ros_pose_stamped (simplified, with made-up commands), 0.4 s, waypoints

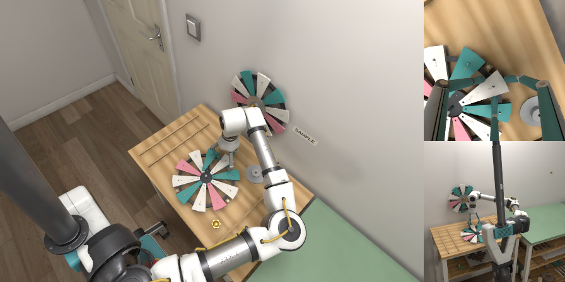R 598 -33 26, 2 3 -100, 46 -89 -1, 46, tips 0 -29 199, 26 15 199, -25 15 199. Camera 223 -313 867, 40 39 -83, 71 -71 1
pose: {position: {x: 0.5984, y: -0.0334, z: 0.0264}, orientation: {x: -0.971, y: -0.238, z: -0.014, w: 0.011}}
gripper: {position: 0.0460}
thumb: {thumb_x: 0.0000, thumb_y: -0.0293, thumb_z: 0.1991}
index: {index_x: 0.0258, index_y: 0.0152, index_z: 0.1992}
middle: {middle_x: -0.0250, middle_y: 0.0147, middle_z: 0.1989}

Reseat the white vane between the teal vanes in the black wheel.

pose: {position: {x: 0.5980, y: -0.0332, z: 0.0247}, orientation: {x: -0.971, y: -0.238, z: -0.014, w: 0.011}}
gripper: {position: 0.0314}
thumb: {thumb_x: 0.0000, thumb_y: -0.0273, thumb_z: 0.1981}
index: {index_x: 0.0228, index_y: 0.0132, index_z: 0.1982}
middle: {middle_x: -0.0230, middle_y: 0.0127, middle_z: 0.1979}
